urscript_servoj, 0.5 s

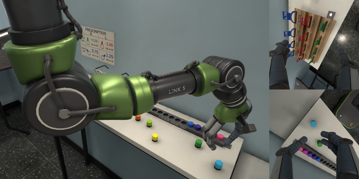R joints 40 -2 96 -9 -57 -164, 404 -506 80, -2 3 -100, -60 80 4, 35, tips 0 -27 146, 12 26 146, -12 25 146. L joints 0 -4 102 0 -109 0, 482 221 99, 48 0 -88, -88 0 -48, 126, tips 0 75 145, 12 -74 147, -12 -74 147. Torso joints 805. Base. Camera -77 -451 472, 79 38 -48, 45 -89 3
servoj([0.6933, -0.0368, 1.6763, -0.1626, -0.9939, -2.8633]) # right
rq_move(184) # right
set_thumb([0.000, -0.027, 0.146]) # right
set_index([0.012, 0.026, 0.146]) # right
set_middle([-0.012, 0.025, 0.146]) # right
servoj([0.0009, -0.0705, 1.7793, -0.0001, -1.9073, -0.0011]) # left
rq_move(0) # left
set_thumb([0.000, 0.075, 0.145]) # left
set_index([0.012, -0.074, 0.147]) # left
set_middle([-0.012, -0.074, 0.147]) # left
set_torso([0.805])
set_base([0.000, 0.000, 0.0000])

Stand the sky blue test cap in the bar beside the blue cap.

servoj([0.7540, -0.0420, 1.5937, -0.1758, -0.9052, -2.8553]) # right
set_thumb([0.000, -0.026, 0.145]) # right
set_middle([-0.012, 0.026, 0.146]) # right
set_base([0.000, 0.000, -0.0004])
